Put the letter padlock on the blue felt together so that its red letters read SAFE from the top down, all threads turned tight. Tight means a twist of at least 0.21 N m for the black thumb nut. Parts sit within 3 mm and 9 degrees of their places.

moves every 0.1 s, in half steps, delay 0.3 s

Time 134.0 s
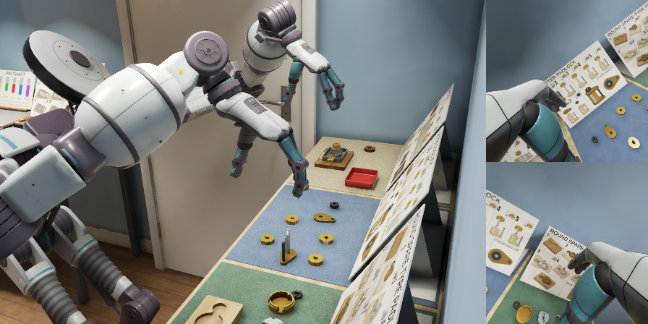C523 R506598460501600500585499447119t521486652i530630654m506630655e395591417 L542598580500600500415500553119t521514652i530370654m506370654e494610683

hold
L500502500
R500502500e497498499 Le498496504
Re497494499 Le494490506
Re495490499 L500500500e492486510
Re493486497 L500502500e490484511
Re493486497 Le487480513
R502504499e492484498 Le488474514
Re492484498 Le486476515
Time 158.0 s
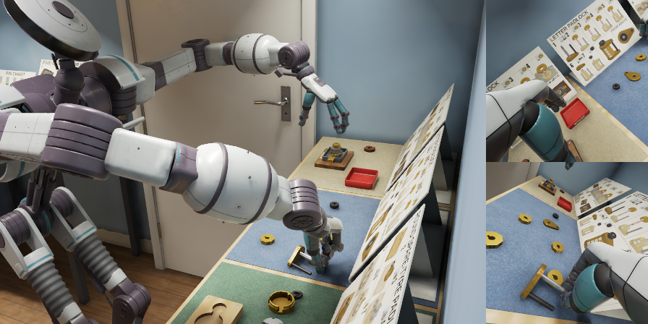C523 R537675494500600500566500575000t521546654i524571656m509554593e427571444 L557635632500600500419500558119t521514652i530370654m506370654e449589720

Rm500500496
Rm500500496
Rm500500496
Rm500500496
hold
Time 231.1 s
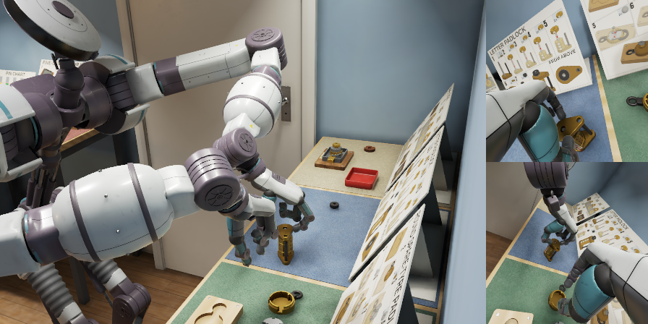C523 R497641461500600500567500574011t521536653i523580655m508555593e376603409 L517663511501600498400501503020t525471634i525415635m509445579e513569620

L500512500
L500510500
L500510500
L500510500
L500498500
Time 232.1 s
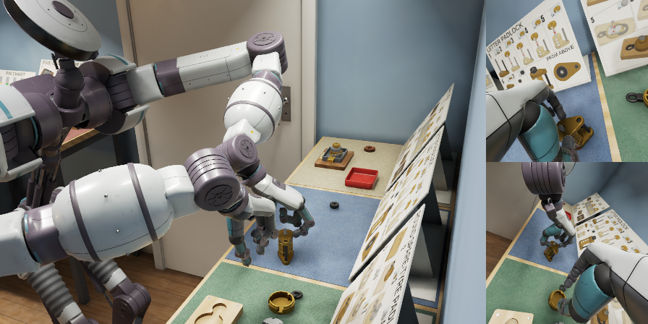C523 R497642461500600500567500574011t521536653i523580655m508555593e376603409 L517666511501600498400501503020t524471634i525415635m509445579e513572620

L500500500t501484494i503515494m500499500
Lt500493498i501507498
Lt500501500i499500500m500501500
Li499499500m500501500
Lt500501500
Lt500501500i500499500
Lt500502500i500498500
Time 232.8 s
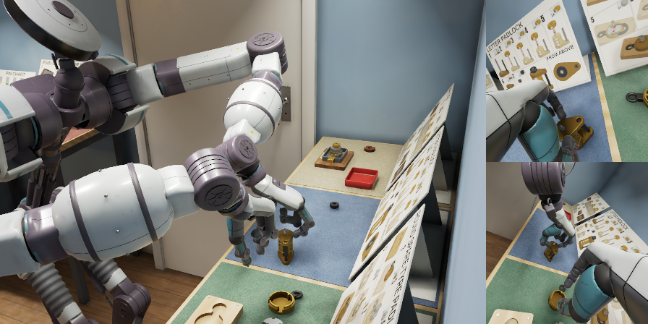C523 R497642461500600500567500574011t521536653i523580655m508555593e376603409 L517666511501600498400501503021t524471634i525414636m509445579e514572620

Lt500507501i499493499m500500502
Lm500500507
Lt500503499i500496499m500500507
Lt500499498m500500508
Li500501500m500500507
Lm500500506
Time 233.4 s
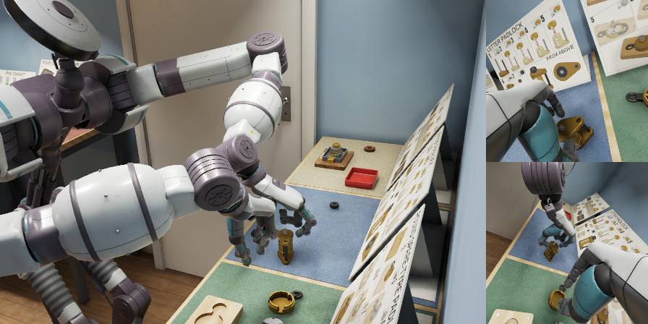C523 R497642461500600500567500574011t521536653i523580655m508555593e376603409 L517666511501600498400501503031t524478635i524407635m509445585e513572620

L500486500
L500466500
L500442500e493470511
L500426500e490460515
L497430499e491464512
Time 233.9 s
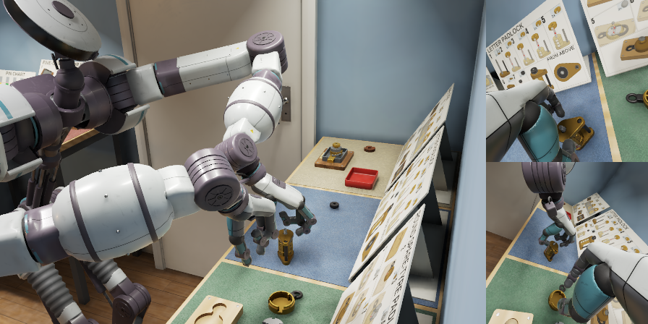C523 R497642461500600500567500574011t521536653i523580655m508555593e376603409 L517661511500600498400501503029t524477633i524408635m509445592e513570621

L498446501e493472511
L500470500
L502488499
hold
hold
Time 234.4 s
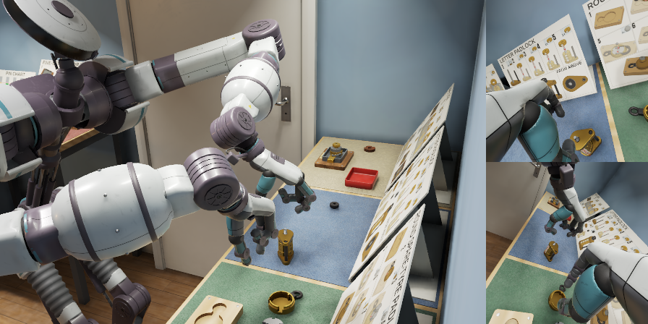C523 R496642461500600500567500574011t521536653i523580655m508555593e376603409 L517647512501600497400501503029t524477633i524408635m509445592e511562624

hold
Lt500501502i500498504m500500502
Lt500507512i501488514m499498519
Lt502521519i504475519m498480545
Lt500531516i508469513m499441556
Lt500529507i506477504m501430540
Lt496517500i506490500m502453516
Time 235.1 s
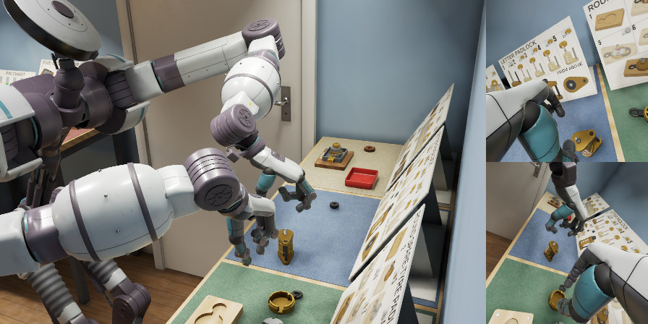C523 R497641461500600500567500574011t521536653i523580655m508555593e376603409 L517647512501600498400501503038t524481641i525399645m508446604e511562623

Li503497500m502476501
Lm501490500
hold
Lm500497500
hold
